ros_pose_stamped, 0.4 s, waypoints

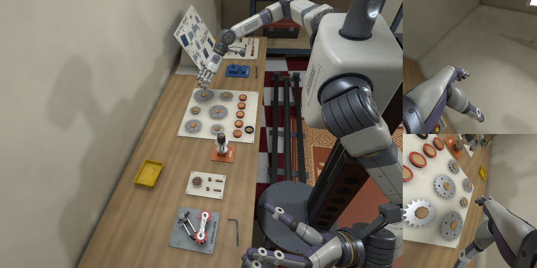R 542 -338 122, 38 -13 -91, 21 98 -5, 96, tips 15 -36 107, 21 130 107, 4 131 108, -13 131 105, -31 125 83. L 257 538 448, 95 -30 14, -24 -91 -35, 96, tips 15 12 123, 21 -106 124, 4 -106 125, -13 -107 122, -28 -104 102. Base. Camera 287 715 890, 21 -64 -74, -97 -21 -9
right_pose: {position: {x: 0.5422, y: -0.3382, z: 0.1218}, orientation: {x: 0.098, y: 0.973, z: -0.048, w: 0.201}}
right_gripper: {position: 0.0960}
right_thumb: {thumb_x: 0.0150, thumb_y: -0.0360, thumb_z: 0.1069}
right_index: {index_x: 0.0212, index_y: 0.1297, index_z: 0.1070}
right_middle: {middle_x: 0.0038, middle_y: 0.1305, middle_z: 0.1081}
right_ring: {ring_x: -0.0127, ring_y: 0.1308, ring_z: 0.1046}
right_little: {little_x: -0.0307, little_y: 0.1251, little_z: 0.0833}
left_pose: {position: {x: 0.2567, y: 0.5376, z: 0.4483}, orientation: {x: -0.622, y: 0.213, z: -0.753, w: 0.019}}
left_gripper: {position: 0.0960}
left_thumb: {thumb_x: 0.0150, thumb_y: 0.0120, thumb_z: 0.1231}
left_index: {index_x: 0.0211, index_y: -0.1056, index_z: 0.1242}
left_middle: {middle_x: 0.0040, middle_y: -0.1062, middle_z: 0.1253}
left_ring: {ring_x: -0.0126, ring_y: -0.1069, ring_z: 0.1215}
left_little: {little_x: -0.0281, little_y: -0.1044, little_z: 0.1022}
base: {forward: 0.0000, left: 0.0000, turn_left: 0.000}

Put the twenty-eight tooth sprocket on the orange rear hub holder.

right_pose: {position: {x: 0.5712, y: -0.3456, z: 0.0655}, orientation: {x: 0.099, y: 0.994, z: -0.038, w: -0.006}}
right_thumb: {thumb_x: 0.0150, thumb_y: -0.0350, thumb_z: 0.1069}
right_index: {index_x: 0.0212, index_y: 0.1287, index_z: 0.1075}
right_middle: {middle_x: 0.0038, middle_y: 0.1295, middle_z: 0.1091}
right_ring: {ring_x: -0.0127, ring_y: 0.1298, ring_z: 0.1056}
right_little: {little_x: -0.0307, little_y: 0.1240, little_z: 0.0843}
left_pose: {position: {x: 0.2569, y: 0.5377, z: 0.4481}, orientation: {x: -0.622, y: 0.213, z: -0.753, w: 0.019}}
base: {forward: 0.0000, left: -0.0001, turn_left: 0.000}
